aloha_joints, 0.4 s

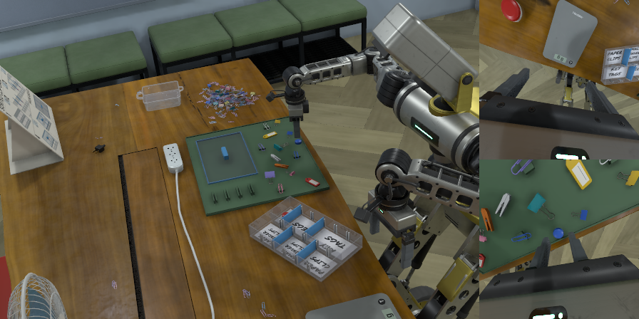R joints 112 117 -113 109 -101 90 17, 225 -546 57, 0 0 -100, -40 -92 0, 36. L joints 126 59 -103 104 112 -103 46, 397 282 280, 0 0 -100, 0 -100 0, 110. Torso joints 317. Base. Camera 979 1119 1238, -25 -78 -57, -92 37 -10
[2.195, 1.035, -1.791, 1.822, 1.958, -1.802, 0.798, 1.00, 1.963, 2.050, -1.977, 1.903, -1.756, 1.578, 0.301, 0.33, 0.317, 0.000, 0.000, 0.000]

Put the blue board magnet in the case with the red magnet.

[2.196, 1.035, -1.791, 1.822, 1.958, -1.802, 0.798, 1.00, 1.936, 2.046, -2.012, 1.904, -1.763, 1.517, 0.168, 0.33, 0.317, 0.000, 0.000, 0.000]
